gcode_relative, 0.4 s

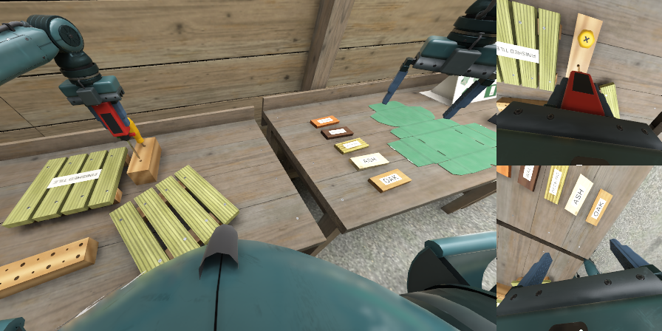R 421 -443 316, 1 1 -100, -64 -77 -1, 110. L 582 328 227, 0 0 -100, 15 -99 0, 42. Base. Camera 108 -10 503, 67 -8 -73, -12 -99 0

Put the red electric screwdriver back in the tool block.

T2 G91 G1 X-3.0 Y2.0 Z-19.1 A-0.1 B-1.0 C0.0 S31.8
